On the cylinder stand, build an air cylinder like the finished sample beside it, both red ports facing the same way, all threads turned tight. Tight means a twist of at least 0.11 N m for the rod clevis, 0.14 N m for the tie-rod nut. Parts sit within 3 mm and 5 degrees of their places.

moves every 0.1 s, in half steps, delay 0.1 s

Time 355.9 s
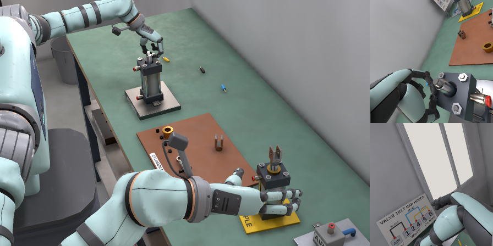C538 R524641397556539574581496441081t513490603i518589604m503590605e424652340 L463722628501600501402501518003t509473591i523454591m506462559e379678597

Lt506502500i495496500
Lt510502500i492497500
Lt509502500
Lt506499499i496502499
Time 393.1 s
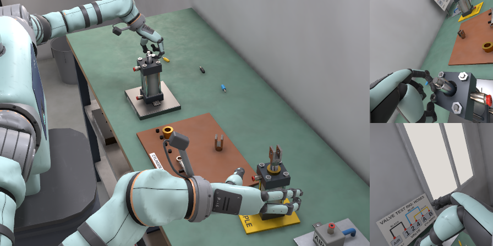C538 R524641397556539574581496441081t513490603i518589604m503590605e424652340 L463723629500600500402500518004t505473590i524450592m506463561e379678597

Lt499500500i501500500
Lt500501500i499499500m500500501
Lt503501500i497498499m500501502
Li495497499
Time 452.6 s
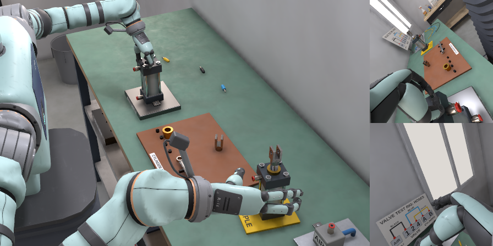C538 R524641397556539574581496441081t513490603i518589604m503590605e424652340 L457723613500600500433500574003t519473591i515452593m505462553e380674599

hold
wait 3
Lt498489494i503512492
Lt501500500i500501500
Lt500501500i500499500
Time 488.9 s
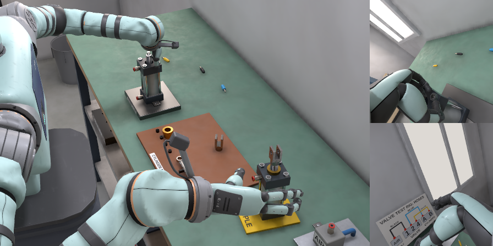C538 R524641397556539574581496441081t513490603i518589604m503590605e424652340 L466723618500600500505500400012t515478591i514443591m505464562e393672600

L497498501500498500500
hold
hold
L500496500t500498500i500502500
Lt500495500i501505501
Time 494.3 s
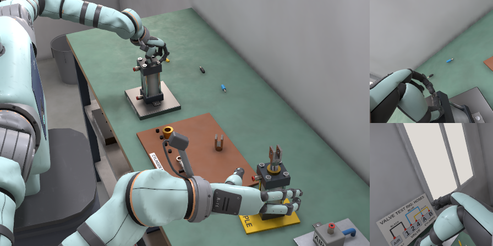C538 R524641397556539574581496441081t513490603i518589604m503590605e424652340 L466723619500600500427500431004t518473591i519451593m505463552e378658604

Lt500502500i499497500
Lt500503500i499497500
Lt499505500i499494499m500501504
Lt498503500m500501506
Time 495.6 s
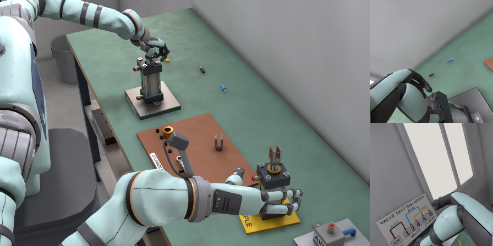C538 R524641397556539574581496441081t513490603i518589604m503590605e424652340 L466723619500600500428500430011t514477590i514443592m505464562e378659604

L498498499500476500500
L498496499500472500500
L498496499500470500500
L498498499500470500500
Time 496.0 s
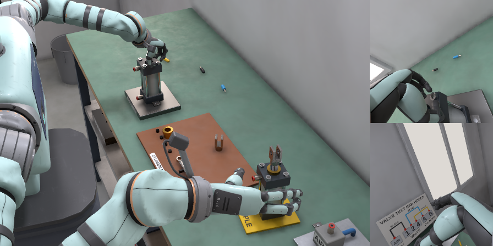C538 R524641397556539574581496441081t513490603i518589604m503590605e424652340 L466723618500600500444500417011t514477590i514443592m505464562e380662603

L498498499500474500500
L500496500500482500500
L500496500502488501500
L498498499502494501500
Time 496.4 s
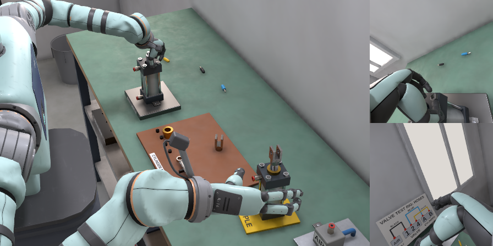C538 R524641397556539574581496441081t513490603i518589604m503590605e424652340 L466723618500600500459500409011t514477590i514443592m505464562e383665603

L498498499500498500500
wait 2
Lt500496500i500505500
hold
Lt500496500i500505500
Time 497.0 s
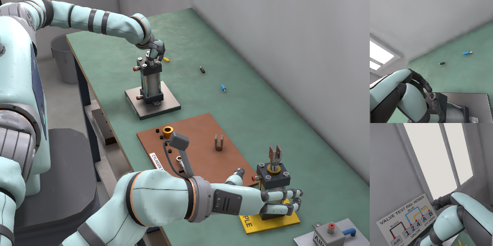C538 R524641397556539574581496441081t513490603i518589604m503590605e424652340 L466723618500600500461500408010t514477590i514444592m505464562e383666602

Li500500499
Li500499500
Lt500502499i500502499
Lt501495497i502509497m500500499
Lt502487493i503516492m500500497
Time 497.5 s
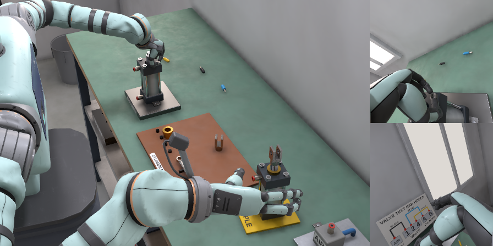C538 R524641397556539574581496441081t513490603i518589604m503590605e424652340 L466723618500600500461500408005t514474590i515447591m505464562e383666602

Lt503481489i504519488
Lm500500497
Lt502481489i503519487m500500497
hold
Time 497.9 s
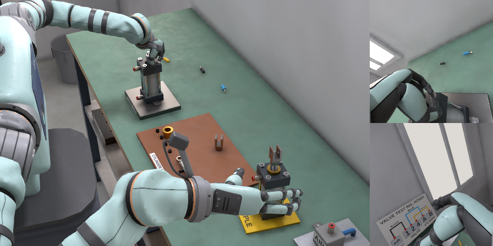C538 R524641397556539574581496441081t513490603i518589604m503590605e424652340 L466723618500600500461500408002t515472590i516451591m505464558e383666602

Lt503481488i504519486m500500497
hold
hold
L500500500500510500500m500499498
L500500500500520500500
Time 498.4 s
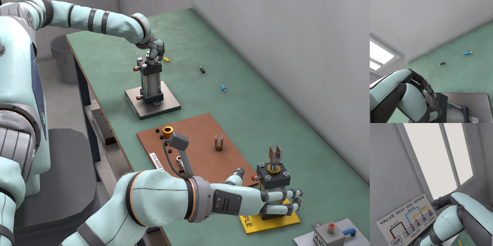C538 R524641397556539574581496441081t513490603i518589604m503590605e424652340 L466723618500600500461500408002t515472590i516451592m505464555e383666602

L500500500500524500500
L500500500500526500500
L502500501500526500500
L502500501500526500500
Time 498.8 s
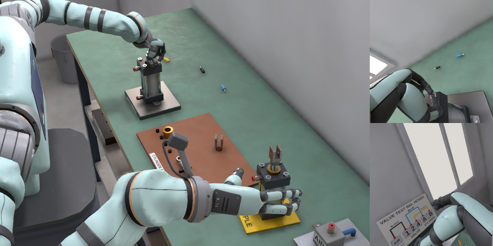C538 R524641397556539574581496441081t513490603i518589604m503590605e424652340 L466723618500600500448500415002t516472590i515451592m505463554e380663603

L502500501500524500500
L503502499500524500500
L503502499500526500500
L503502499500526500500
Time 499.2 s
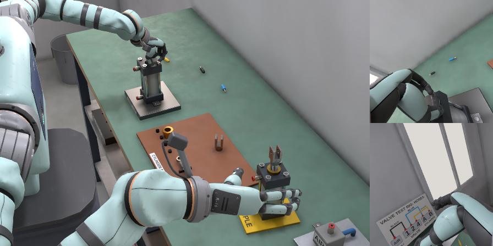C538 R524641397556539574581496441081t513490603i518589604m503590605e424652340 L466723619500600500431500428003t518472590i515450592m505463553e378660604

L503502499500526500500
L504502498500524500500
L504502498500516500500t498481488i505520485m500499499
hold
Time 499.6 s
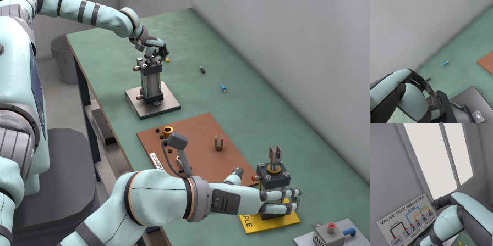C538 R524641397556539574581496441081t513490603i518589604m503590605e424652340 L466723619500600500419500442003t519472590i515450592m505463553e377657604

hold
L503498499500500500500
hold
hold
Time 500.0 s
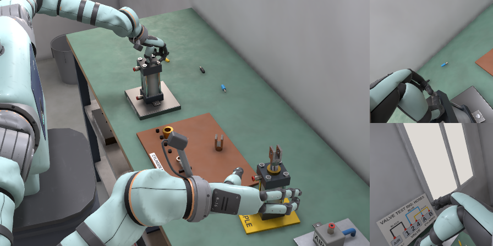C538 R524641397556539574581496441081t513490603i518589604m503590605e424652340 L466723619501600500417501444004t519472590i515451592m505462553e376656604

Lt497480487
L500498500
hold
hold
hold
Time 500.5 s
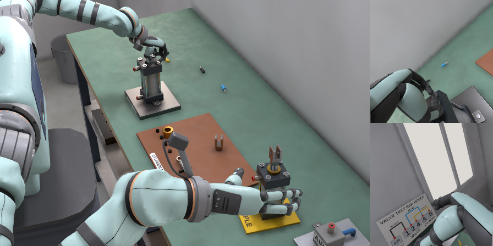C538 R524641397556539574581496441081t513490603i518589604m503590605e424652340 L466723619501600500417501444003t517472590i515451592m505462553e376656604

L500498500
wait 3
Lt499481488i505520484
Lt499489494i503513492
Lt500499500i500501500
Lt500501500i500499500
Lt500502500i500498500
Lt500503500i500497500
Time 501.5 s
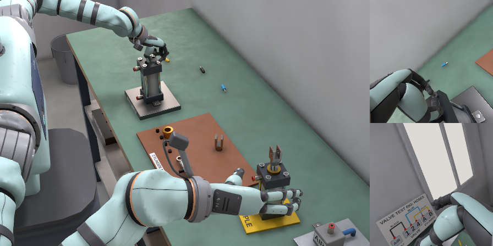C538 R524641397556539574581496441081t513490603i518589604m503590605e424652340 L466723619501600500417501444004t516472591i515451592m505462553e376656604

Lt500503500i500497500
Lt499505500i499494500m500501503
Lt499503500m500500505
Li499497499m500500505
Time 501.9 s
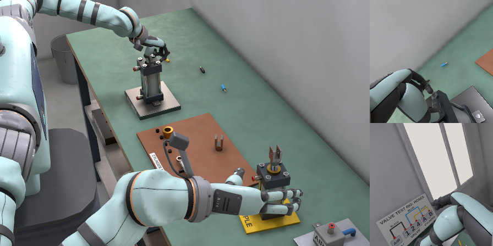C538 R524641397556539574581496441081t513490603i518589604m503590605e424652340 L466723619501600500417501444008t516475590i515447592m505462553e376656604

Lt499500500m500500505
Lm500501504
Lt499500500m500501504
hold
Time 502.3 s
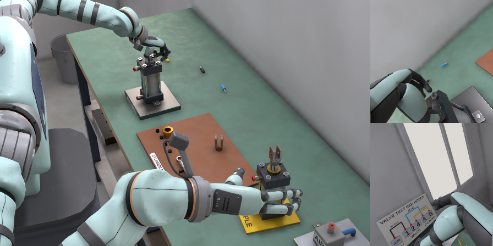C538 R524641397556539574581496441081t513490603i518589604m503590605e424652340 L466723619501600500417501444012t515478590i514443591m505463559e376656604

hold
L501482498m500500501
L501464498
L497448501
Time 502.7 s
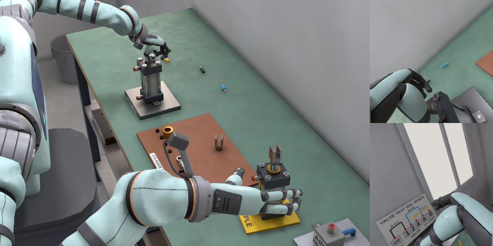C538 R524641397556539574581496441081t513490603i518589604m503590605e424652340 L466721619501600500417501444012t515478590i514443591m505463562e376655605

L495442504500502500500
L496456507500512500500
L495476509500522500500
L495490509500528500500
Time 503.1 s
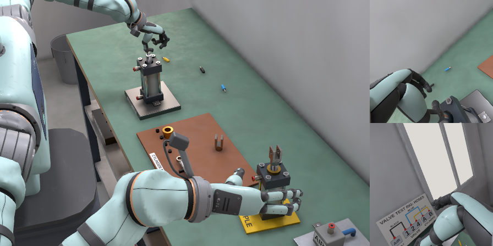C538 R524641397556539574581496441081t513490603i518589604m503590605e424652340 L466711620501600500414501449012t515478590i514443591m505463562e375645606

L497494510500534500500
L496494511500536500500
L496496511500534500500
L496498511500534500500
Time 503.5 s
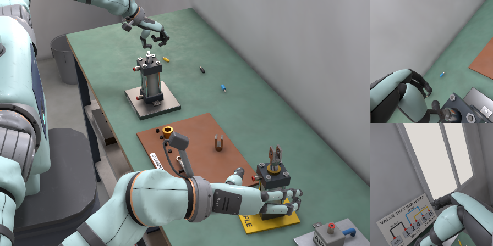C538 R524641397556539574581496441081t513490603i518589604m503590605e424652340 L465710622501600500404501473012t514478590i514443591m505463562e374641606

L496498511500534500500
L493498512502534501500
L493496512502536501500
L496498511500536500500
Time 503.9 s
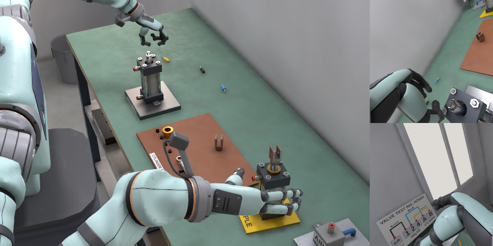C538 R524641397556539574581496441081t513490603i518589604m503590605e424652340 L464710625500600500400500499012t514478590i514443591m505463562e374644606

L497500510500536500500
L496500507500534500500
L497500505500532500500
L496504507502528501500
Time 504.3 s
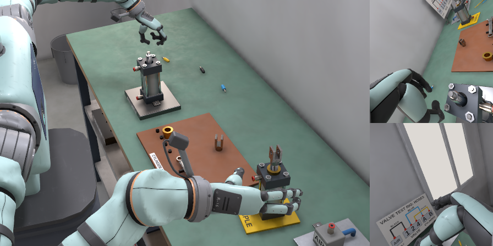C538 R524641397556539574581496441081t513490603i518589604m503590605e424652340 L463710627500600500403501525012t514478590i514443591m505463562e377652605

L498506508502520501500
L497516505500510500500
L496528502
L499534502
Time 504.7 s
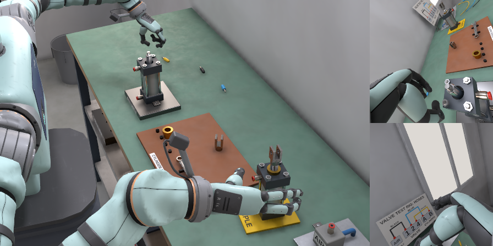C538 R524641397556539574581496441081t513490603i518589604m503590605e424652340 L463713629500600500407500538012t514478590i514443591m505463562e380657605

L500534500
L498530499
L498526499
L500514500
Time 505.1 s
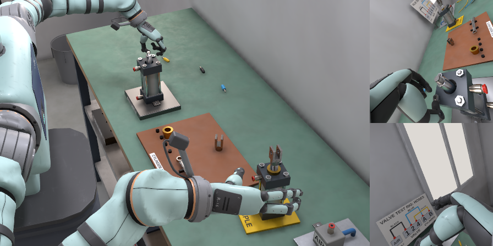C538 R524641397556539574581496441081t513490603i518589604m503590605e424652340 L463721629500600500407500538012t514478590i514443591m505463562e381662604

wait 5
L498496499
hold
hold
Lt500497500i500502500
Lt500495500i500505500
hold
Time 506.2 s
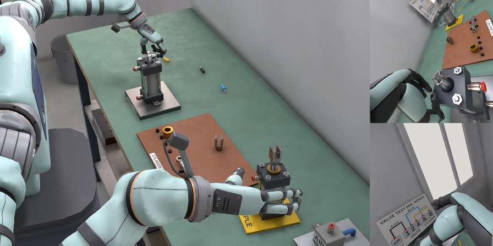C538 R524641397556539574581496441081t513490603i518589604m503590605e424652340 L463723629500600500407500537011t514477590i514444591m505463562e382663603

Li500505500
Li501505500
Lt500504500i501505500
Li501505500
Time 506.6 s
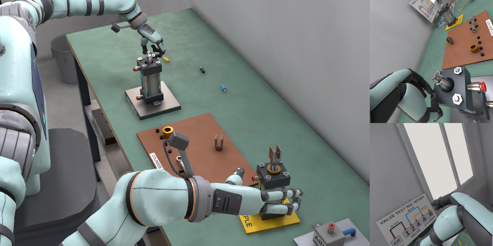C538 R524641397556539574581496441081t513490603i518589604m503590605e424652340 L463723629500600500407500537004t515473591i515449592m505463562e382663603

Lt501494497i501507496m500500499
Lt502484493i503513491m500500497
Lt503479489i504517486
Lm500500497
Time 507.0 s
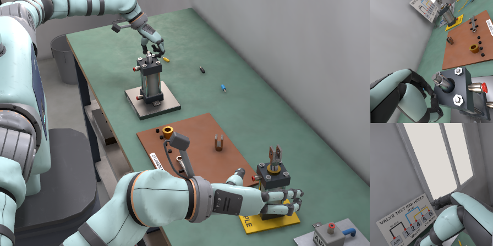C538 R525641397556539574581496441081t513490603i518589604m503590605e424652340 L463723629500600500407500537003t515473590i515452592m505463561e382663603

Lt503479488i505520485m500500497
hold
Lm500500497
hold
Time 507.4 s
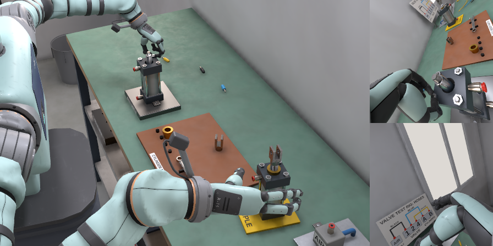C538 R524641397556539574581496441081t513490603i518589604m503590605e424652340 L463723629500600500407500538002t515472590i515451592m505463557e382663603

L498498499500502500500
L498498499500510500500m500500498
L498498499500520500500
L499500497500526500500
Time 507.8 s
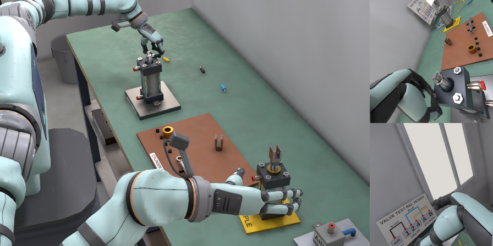C538 R524641397556539574581496441081t513490603i518589604m503590605e424652340 L463723629500600500410500543002t515472590i515451592m505463555e383663603

L499500497500526500500t502480487m500499498
L499500497500526500500
L499500497500526500500
L499500497500526500500
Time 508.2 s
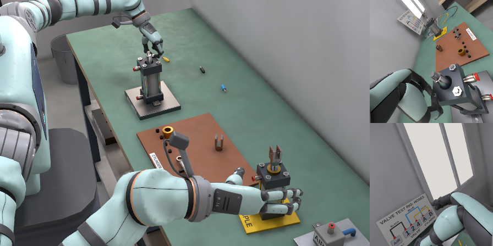C538 R524641397556539574581496441081t513490603i518589604m503590605e424652340 L463723629500600500418500558003t516472590i515451592m505463553e388665603

L499500497500526500500
L499500497500526500500
L499500497500526500500
L498502496500526500500
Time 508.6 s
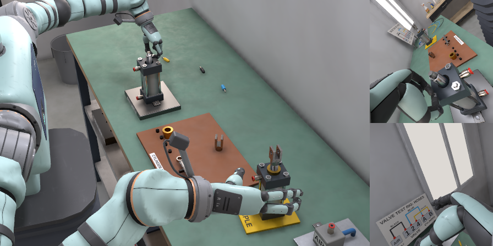C538 R524641397556539574581496441081t513490603i518589604m503590605e424652340 L463723629500600499433500574003t517472591i515451592m505462553e395666602

L498502496502524501500
L498502496502516501500
hold
hold
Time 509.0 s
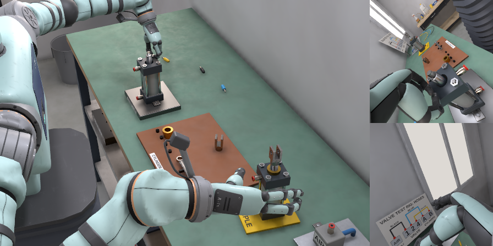C538 R525641397555539574581496441081t513490603i518589604m503590605e424652340 L463722629500600500444500583003t518472591i515451592m505462553e400666602

L498496499500500500500t498480487i505520484
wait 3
Lt498482489i504518486
Lt499492496i502509495
Lt500501500i500499500
hold
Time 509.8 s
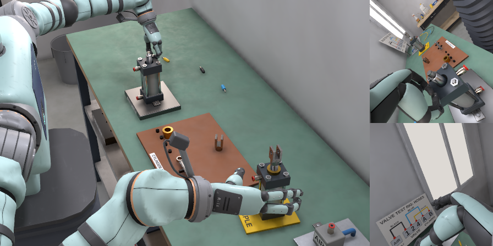C538 R524641397556539574581496441081t513490603i518589604m503590605e424652340 L463722629500600500443500582003t518472591i515451593m505462553e400666602

Lt500502500i500498500
Lt500503500i500497500
Lt499505500i499495500
Lt498504500i499494499m500501504
Lt497502500m500502506
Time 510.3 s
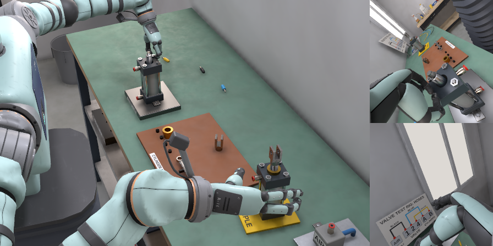C538 R524641397556539574581496441081t513490603i518589604m503590605e424652340 L463722629500600500444500583008t518476591i515448593m505462553e401666601

Lm500501507
Lt498500500m500500505
Lm500499504
hold
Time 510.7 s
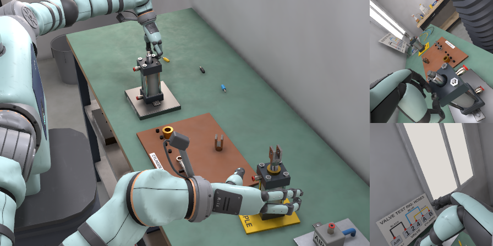C538 R524641397556539574581496441081t513490603i518589604m503590605e424652340 L463722629500600500444500583011t515478591i514443592m505464560e401666601

hold
L497500498500496500500m500500501
L497502498500490500500
L498500499500480500500
